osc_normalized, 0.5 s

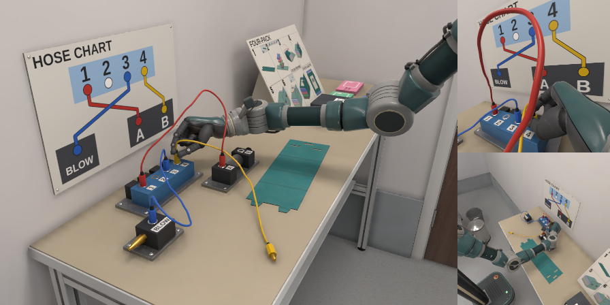R 693 -177 73, 34 75 -56, 90 -9 42, 0, tips 17 42 122, 17 58 125, 7 45 63, -10 42 56, -22 42 50. Base. Camera 329 630 488, 26 -87 -43, -96 -28 0

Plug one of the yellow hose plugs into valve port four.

[0.037, -0.001, 0.094, 0.000, 0.000, 0.000, 1.00, 0.000, 0.000, 0.000, 0.000, 0.000, 0.000, 0.000, 0.000, 0.000, 0.000, 0.000, 0.000, 0.000, 0.000, 0.000, 0.000, 0.000, -0.001]
